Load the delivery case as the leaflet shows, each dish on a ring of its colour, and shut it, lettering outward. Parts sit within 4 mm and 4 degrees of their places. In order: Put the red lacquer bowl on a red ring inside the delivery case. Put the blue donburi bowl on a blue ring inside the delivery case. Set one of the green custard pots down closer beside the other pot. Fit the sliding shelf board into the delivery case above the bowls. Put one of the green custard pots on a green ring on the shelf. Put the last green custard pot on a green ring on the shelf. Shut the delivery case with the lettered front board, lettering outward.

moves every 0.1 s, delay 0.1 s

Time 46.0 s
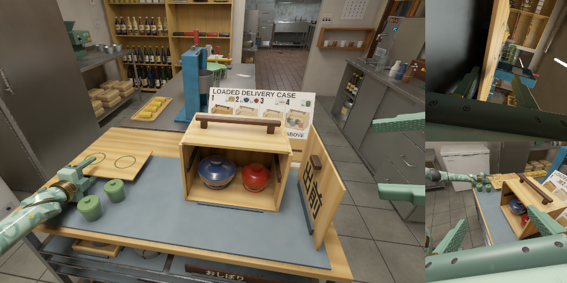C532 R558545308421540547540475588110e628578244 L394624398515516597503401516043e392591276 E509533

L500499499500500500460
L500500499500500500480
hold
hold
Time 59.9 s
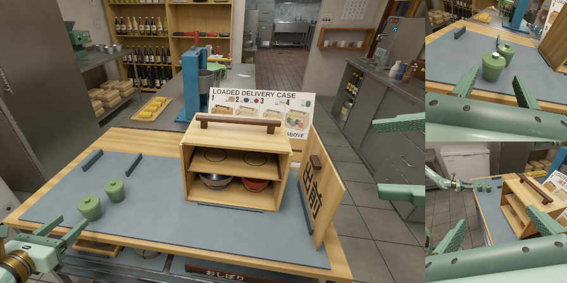C532 R558545308421540547540475588110e628578244 L408619339517524596598501483064e365557245 E509533

hold
L500500499500500500524
hold
hold
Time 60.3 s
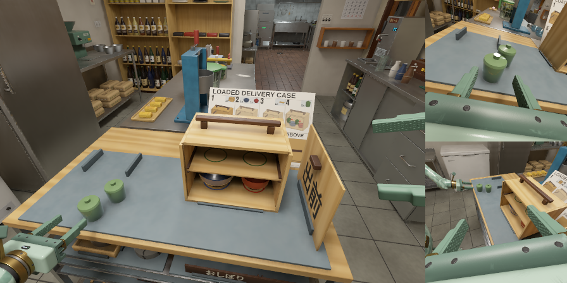C532 R558545308421540547540475588110e628578244 L408619339517524596599501483082e365557245 E509533

hold
L499500500
L499504505
L500510512
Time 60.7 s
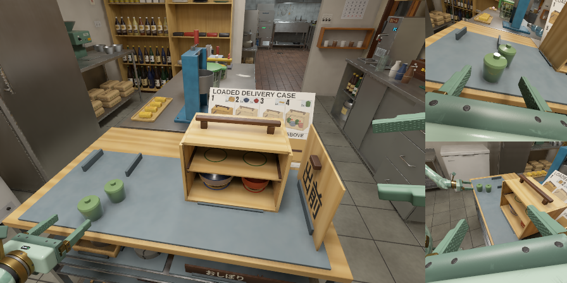C532 R558545308421540547540475588110e628578244 L408620340516524596599501483088e365558245 E509533

L503514520
L504517525
L505514528
L505509527501501500500
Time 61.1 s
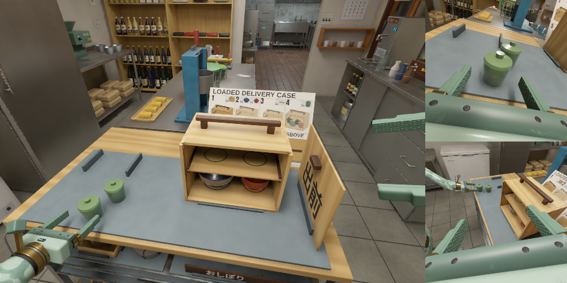C532 R558545308421540547540475588110e628578244 L409626349516524596599501483088e370574244 E509533

L505504523
L504502518500500500500
L502501511
hold
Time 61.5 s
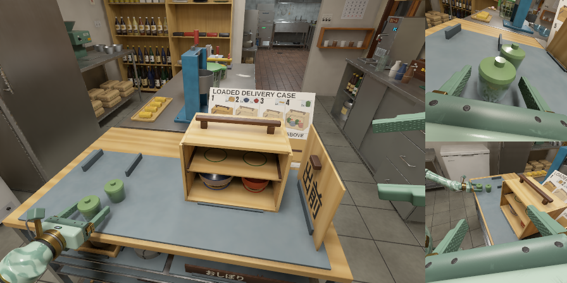C532 R558545308421540547540475588110e628578244 L411628357517523596599501483088e373581247 E509533

hold
hold
hold
L500499500500500500460
L500499500500500500460
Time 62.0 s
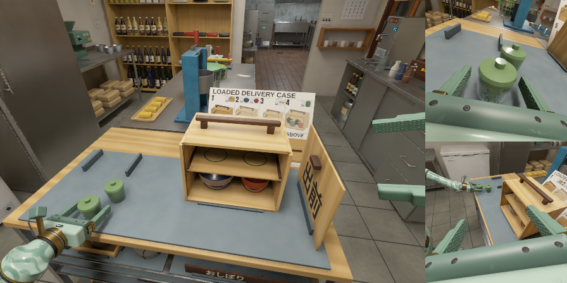C532 R558545308421540547540475588110e628578244 L411628358517523596599501483087e373581247 E509533

L500499499500500500460
L500500499500500500460
L500500500500500500490
L500500500500500500490
L500499500500500500490
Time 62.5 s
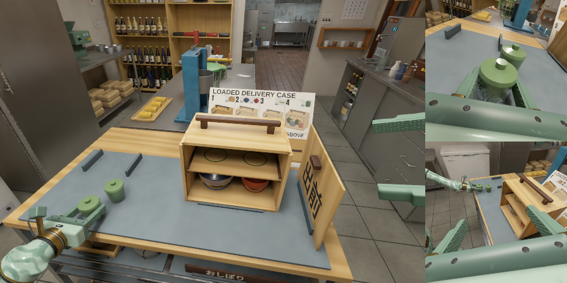C532 R558545308421540547540475588110e628578244 L411628358517523596599501483056e373581247 E509533

L502492499
L506482498
L519477495
L534478491
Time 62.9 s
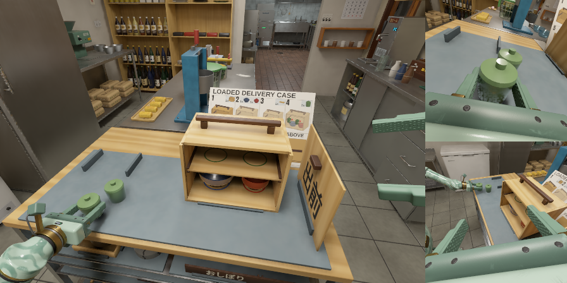C532 R558545308421540547540475588110e628578244 L414622357516523596599501483056e371577249 E509533

L544481488
L548481488500500500500
L549482488
L550482489
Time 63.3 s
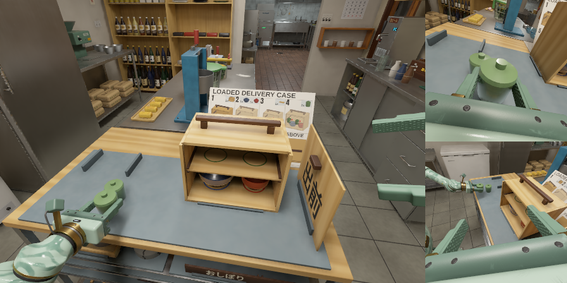C532 R558545308421540547540475588110e628578244 L433615352516524596599501484056e374581252 E509533

L550483492
L551482494
L551482497
L550483500500500500500
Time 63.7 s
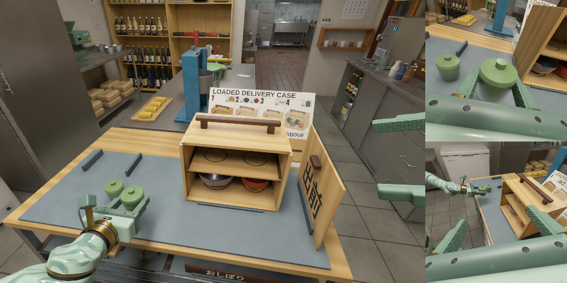C532 R558545308421540547540475588110e628578244 L454608349516524596599501484056e384594258 E509533

L551483503
L551482506
L550483508
L550484509
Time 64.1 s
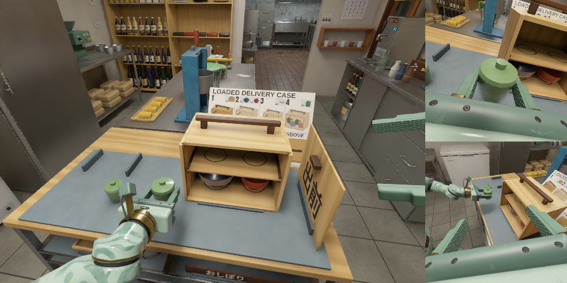C532 R558545308422540547540475588110e628578244 L478601352515524596599501484056e404606268 E509533

L548484508
L546485508501500500500
L537488506
L526491505
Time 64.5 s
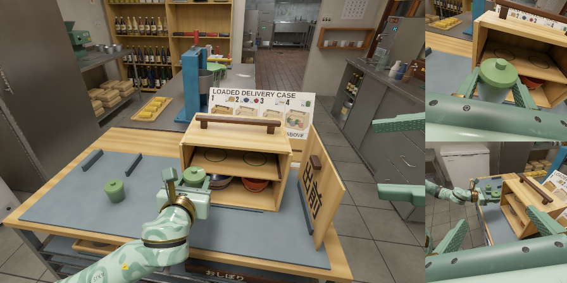C532 R558545308421540547540475588110e628578244 L495595355515524596599501484056e424610276 E509533

L513495502
L505497500
hold
hold
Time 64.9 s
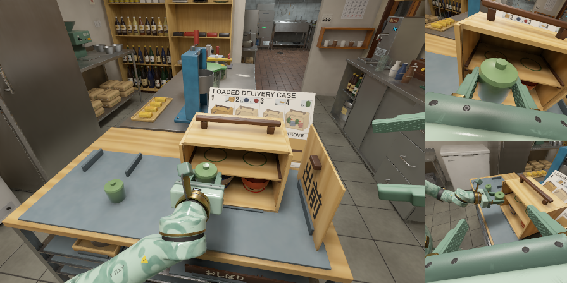C532 R558545308421540547540475588110e628578244 L498595356515524596599501484056e428610277 E509533

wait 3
L499500500
hold
hold
L499499499
hold
L500499504
L503500514
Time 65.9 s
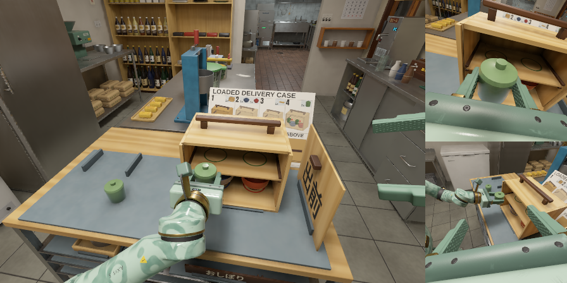C532 R558545308421540547540475588110e628578244 L497595356515524596599501484056e428610278 E509533

L505500527
L507501540500500499500
L509501548
L509500549
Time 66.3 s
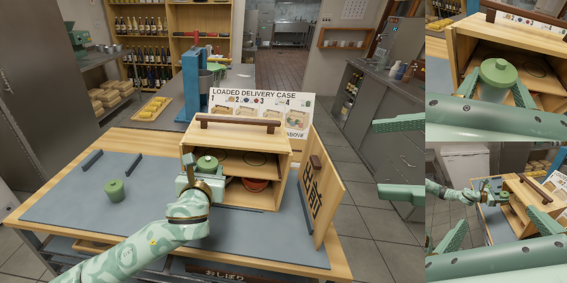C532 R558545308421540547540475588110e628578244 L500596369515524596599500485056e431605286 E509533

L508500548
L507500545
L506501541
L505503528
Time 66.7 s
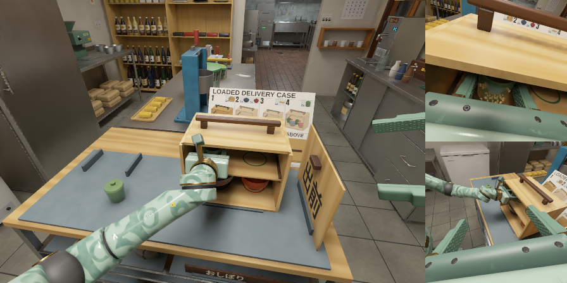C532 R558545308422540547540475588110e628578244 L503596389515524596599500485056e438597295 E509533

L503504516
L501503505
hold
hold
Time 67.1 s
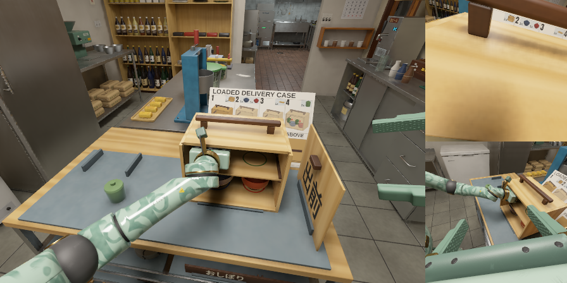C532 R558545308421540547540475588110e628578244 L504597395515524596599500484056e440595297 E509533

hold
L500499500
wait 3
L500500499500500500532
hold
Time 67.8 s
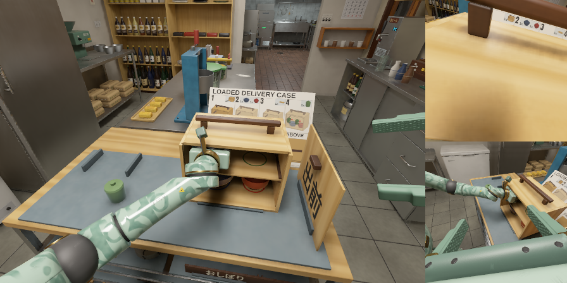C532 R558545308421540547540475588110e628578244 L504598395515524596599500484088e440595297 E509533

hold
L500499500
L499499497
L497498487
L495497474
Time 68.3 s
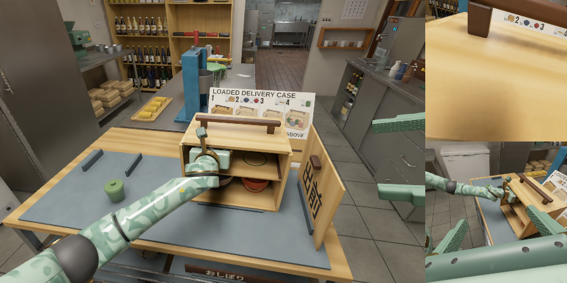C532 R558545308421540547540475588110e628578244 L504597394515524596599500484088e439596296 E509533

L493496460
L491496451
L491497445
L488498444
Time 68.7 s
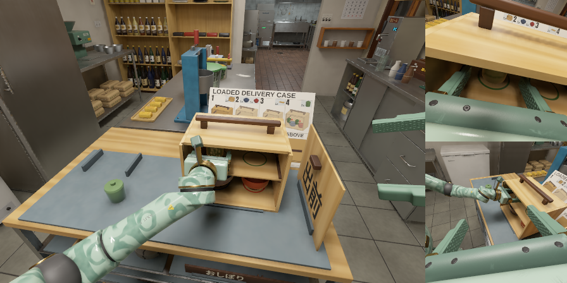C532 R558545308421540547540475588110e628578244 L501596377515524596599500484088e431604287 E509533

L479501450
L468506461
L456511477
L448515490500499500500
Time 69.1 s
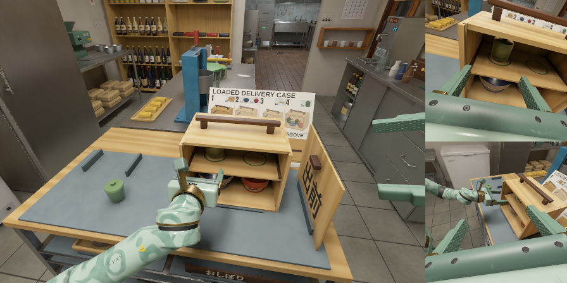C532 R558545308421540547540475588110e628578244 L491597359516524596599500484088e418609276 E509533

L444517497
L445517498
L445516498
L445517498
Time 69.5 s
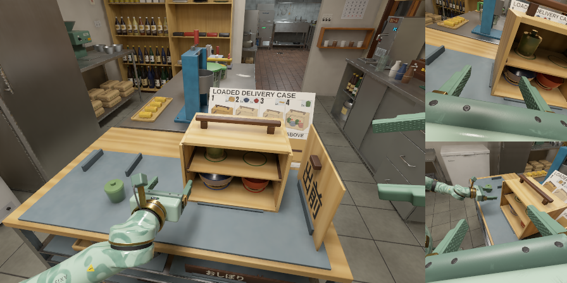C532 R558545308421540547540475588110e628578244 L468604357515524596599500485088e396601266 E509533

L445517498
L445516499
L445516499
L446517498
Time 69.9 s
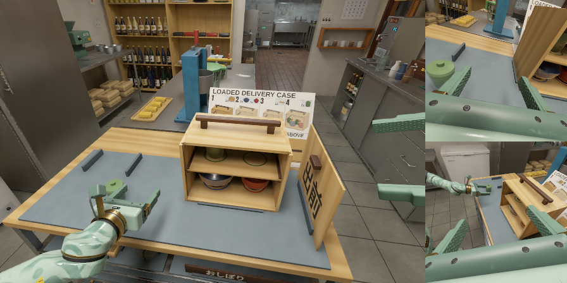C532 R558545308421540547540475588110e628578244 L445611356515524596599500484088e380588257 E509533

L447517498
L450515498499499501500
L462511499
L474508499
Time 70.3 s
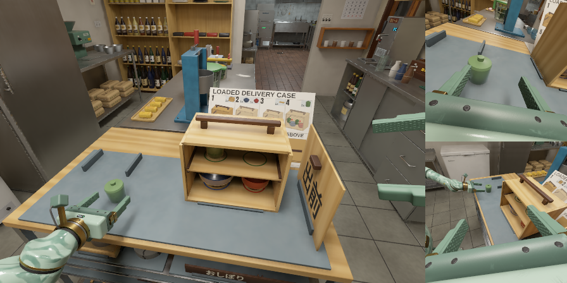C532 R558545308421540547540475588110e628578244 L424618356515524596599501485088e372578251 E509533

L487504500
L495501500
hold
hold
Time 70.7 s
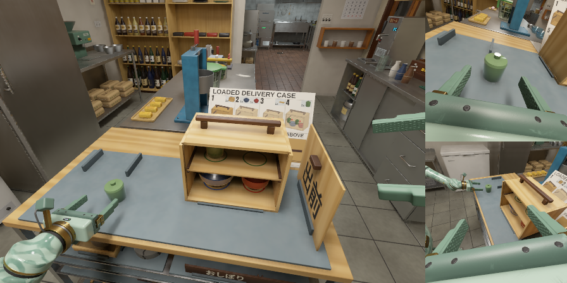C532 R558545308421540547540475588110e628578244 L419619356514524596599501485088e372576250 E509533

L501506506
L502512514501500500500
L503516522
L505516527
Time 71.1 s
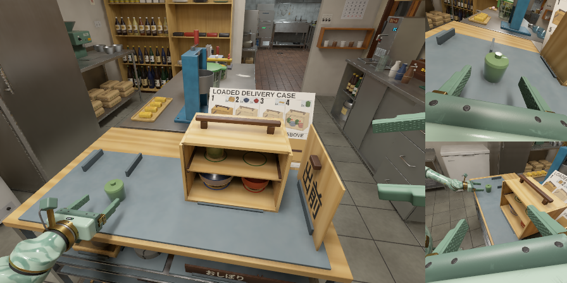C532 R558545308421540547540475588110e628578244 L420624361514524596599501485088e375583252 E509533

L505512528
L504508527
L503504523
L503502518
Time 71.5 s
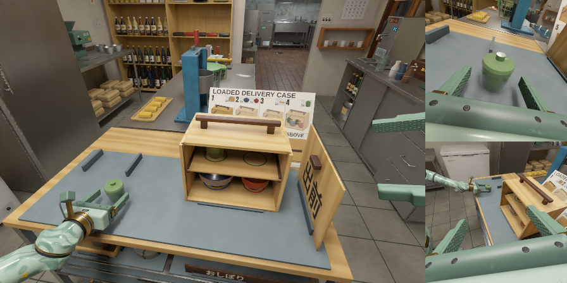C532 R558545308422540547540475588110e628578244 L421627371514524596599501485088e382590259 E509533

L502500510
hold
hold
hold
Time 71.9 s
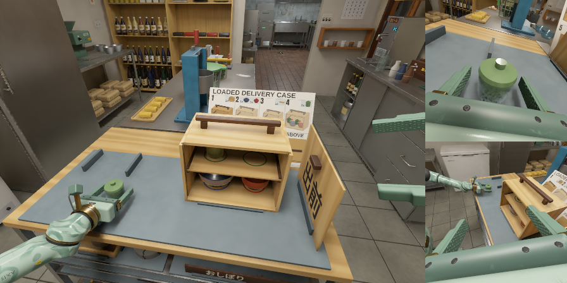C532 R558545308421540547540475588110e628578244 L422628375514524596599501485088e383590261 E509533

L500500499500500500460
L500500500500500500460
L500499500501500500460
L500499500501500500460
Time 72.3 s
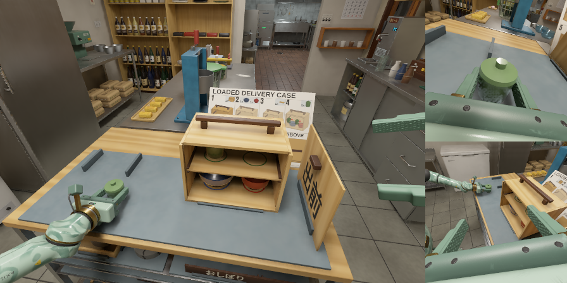C532 R558545308421540547540475588110e628578244 L422628375514523596599501485057e383591261 E509533

L500499499500500500490
L500499499500500500490
L500498500500500500490
L502490499
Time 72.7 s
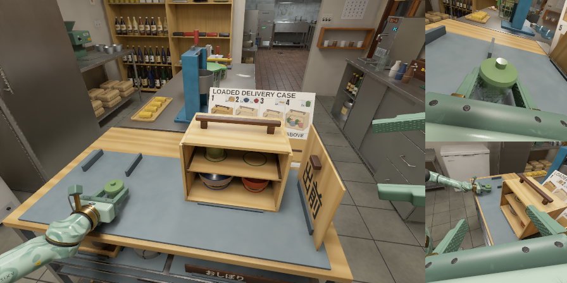C532 R558545308421540547540475588110e628578244 L422628375514524596599501485057e383590261 E509533

L507481497
L522478490
L536481484
L544483481
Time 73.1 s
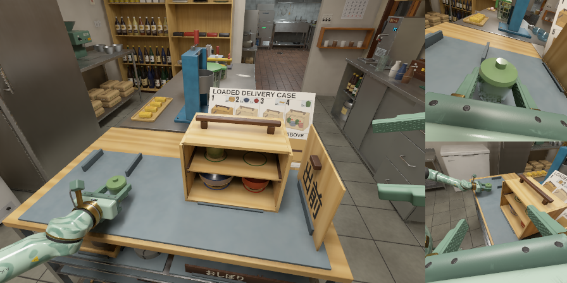C532 R558545308421540547540475588110e628578244 L433620370514524596599501485057e381587262 E509533

L547485480
L548486480
L548486480
L549486481
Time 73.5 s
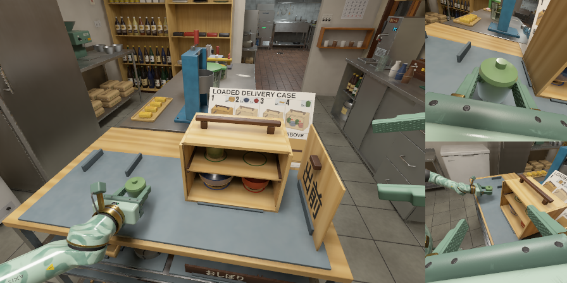C532 R558545308421540547540475588110e628578244 L452614362514524596599501485057e387593264 E509533

L549486483
L550486484
L550486486
L550486488
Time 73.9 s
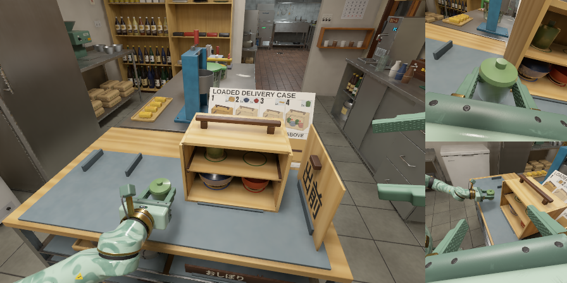C532 R558545308421540547540475588110e628578244 L473609356514524596599501485057e400604268 E509533

L550486489
L551486491500501499500
L551486493
L551486494
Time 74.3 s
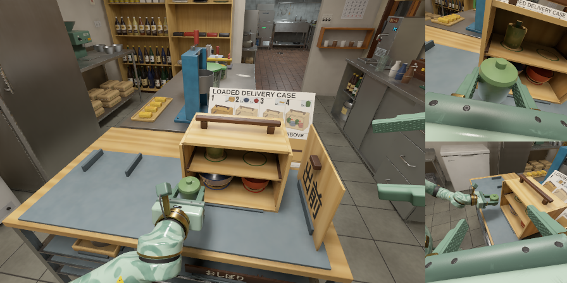C532 R558545308422540547540475588110e628578244 L492604353515524596599500485057e420611272 E509533

L552485495
L552486496
L551486498
L549487498
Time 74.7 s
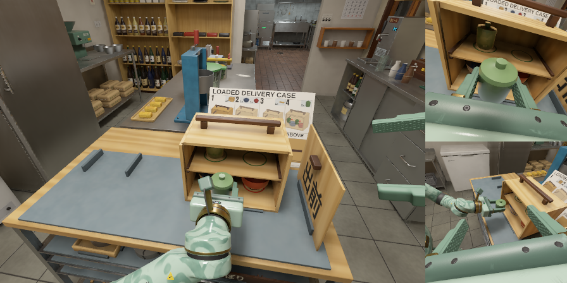C532 R558545308422540547540475588110e628578244 L513599352514524596599500485057e442613276 E509533

L545488497
L535490497
L524493498
L512496499
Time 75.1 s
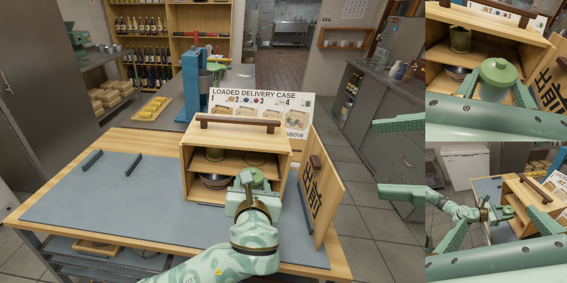C532 R558545308421540547540475588110e628578244 L529595351515524596599500485057e457610278 E509533

hold
hold
hold
L502501511
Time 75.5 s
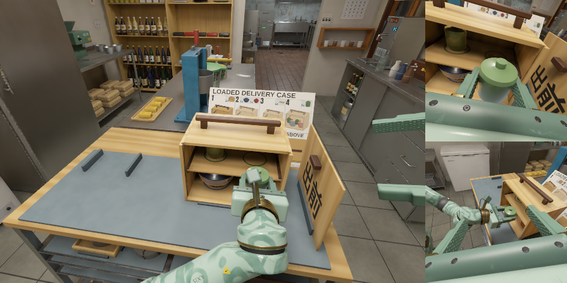C532 R558545308421540547540475588110e628578244 L530594351515524596599500485057e458610278 E509533

L504502523
L506502537
L508502546
L508502549
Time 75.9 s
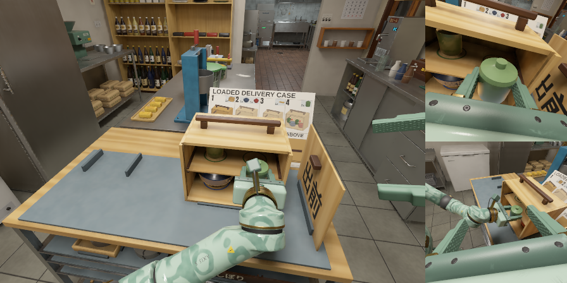C532 R558545308421540547540475588110e628578244 L532596365514524596599500485057e460604285 E509533

L508501548
L507500546
L506500543
L505503531
